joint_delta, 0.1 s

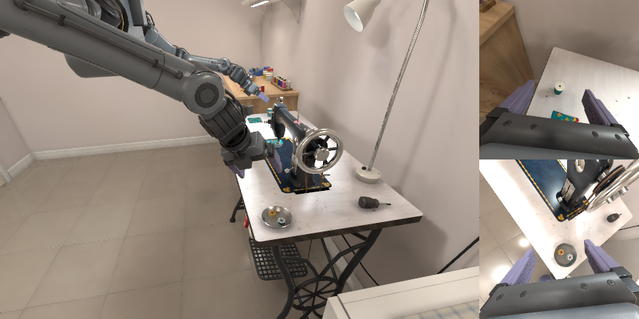R joints 40 98 -70 118 -28 1 -141, 405 -429 912, 47 30 -83, 85 -43 32, 94. L joints 30 55 -45 96 -24 -43 -95, 628 371 879, 74 9 -67, 12 -99 0, 94. Torso joints 428. Base. Camera 276 -932 1238, 13 86 -50, 98 -17 -3

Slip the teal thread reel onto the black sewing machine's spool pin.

R521507495507486504506500 L502503511509482495509500 T477 B500500500
